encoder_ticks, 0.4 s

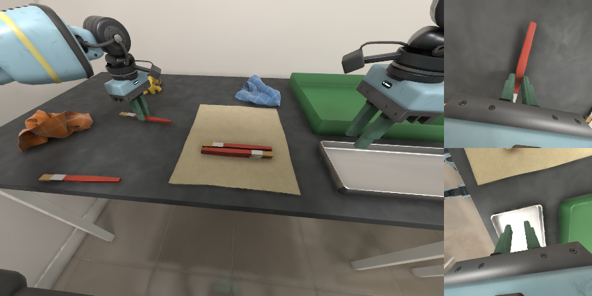R joints 156 49 -98 103 -69 99 -35, 512 -251 107, 0 0 -100, 100 0 0, 26. L joints 147 39 -104 72 -76 92 -68, 644 307 37, 1 0 -100, -99 15 -1, 15. Torso joints 212. Base. Head 6 46. Camera 254 8 310, 69 7 -72, 10 -100 0
3828,2601,935,3224,1261,3170,1649,26,3718,2494,860,2862,1183,3090,1275,15,212,0,0,2048,2113,2570

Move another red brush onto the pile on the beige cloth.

3828,2601,935,3224,1261,3170,1649,26,3732,2480,873,2905,1192,3101,1342,13,212,0,0,2048,2113,2570
